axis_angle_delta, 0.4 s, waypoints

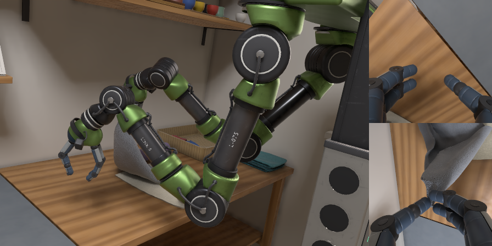R 580 185 263, 42 0 -91, -90 -9 -42, 0, tips 0 -8 143, 12 6 144, -12 10 145. L 465 411 152, 10 0 -99, 75 66 7, 39, tips 0 29 146, 12 -27 147, -12 -28 147. Base. Camera -284 892 533, 62 -75 -23, -74 -66 13

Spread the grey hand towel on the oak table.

right position: 0.7 0.1 1.0; rotation: -0.02 -0.99 0.16 1.0; thumb: 0.0 2.0 -1.2; index: 0.0 -1.3 -0.6; middle: 0.0 -1.7 -0.8
left position: -0.1 0.1 0.0; rotation: -0.07 0.03 1.00 0.4; gripper: 3.9; thumb: 0.0 -0.1 0.0; index: 0.0 0.0 0.0; middle: 0.0 0.0 0.0
base: 0.0 0.1 0.0
